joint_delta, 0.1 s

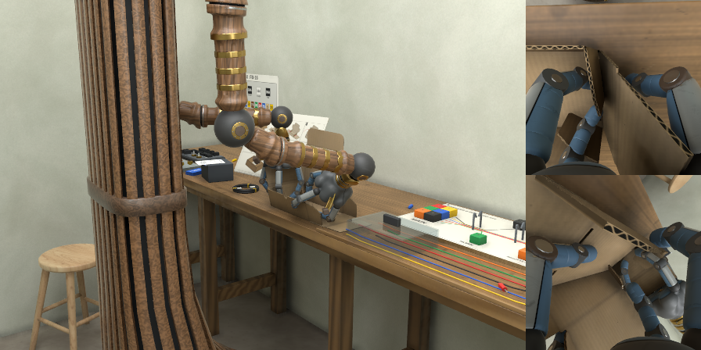R joints 47 -5 -35 80 50 -91 -108, 474 -62 50, 0 82 -58, 0 58 82, 65, tips 0 -43 177, 73 2 179, 0 42 179, -99 5 177. L joints -88 -14 59 95 13 -87 -14, 478 137 28, 0 -1 -100, -73 68 -1, 51, tips 0 35 179, 36 -1 180, 0 -36 179, -34 0 180. Torso joints 627. Base. Camera -650 -1582 594, 51 83 -23, 85 -52 -1

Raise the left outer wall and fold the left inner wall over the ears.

R495508494491509500496525t500475505i489504499m500500500r513507502 L502496500506501493495501i496505498m500499500r500500499 B500500500
